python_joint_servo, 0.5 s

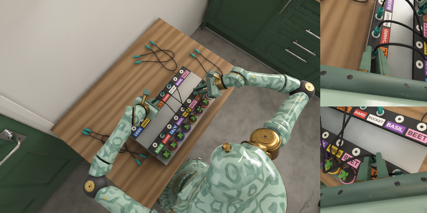R joints 71 86 -56 133 -100 58 -25, 459 -251 102, 42 55 -72, 80 -60 1, 12. L joints 92 25 -77 99 -111 64 -22, 542 -58 103, 16 -70 -70, -97 -24 1, 11. Torso joints 224. Base. Camera 291 176 1030, 22 -24 -95, -63 -77 5
right.servo_j([1.235, 1.497, -0.977, 2.314, -1.748, 1.007, -0.428])
right.gripper.move(0.012)
left.servo_j([1.611, 0.440, -1.335, 1.730, -1.946, 1.117, -0.390])
left.gripper.move(0.011)
torso.move(0.224)
base.move(0.000, 0.000, 0.000)

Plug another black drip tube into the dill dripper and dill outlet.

right.servo_j([1.232, 1.516, -0.975, 2.319, -1.733, 0.995, -0.435])
right.gripper.move(0.035)
left.servo_j([1.612, 0.452, -1.332, 1.736, -1.938, 1.121, -0.397])
left.gripper.move(0.036)
torso.move(0.225)
